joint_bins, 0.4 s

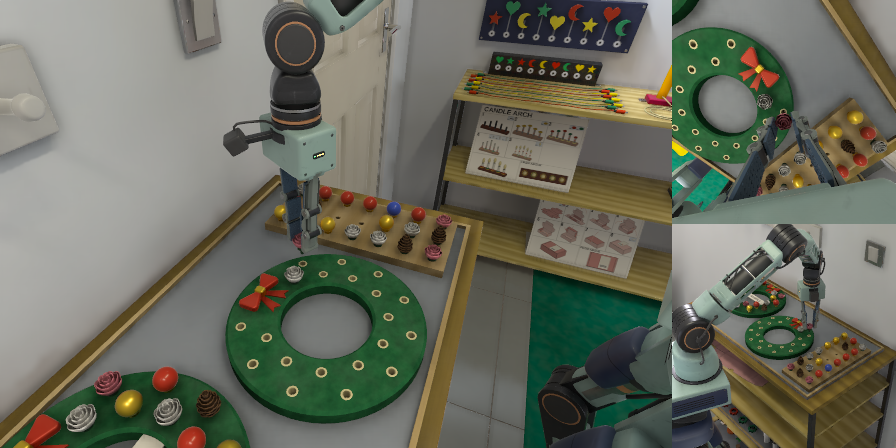R joints -3 53 38 87 -38 53 -28, 534 256 94, 0 0 -100, 98 -18 0, 27. Torso joints 423. Base. Camera 173 592 471, 53 -61 -59, -75 -66 1

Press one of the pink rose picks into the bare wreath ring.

124 138 122 127 123 119 131 30 128 128 128 128
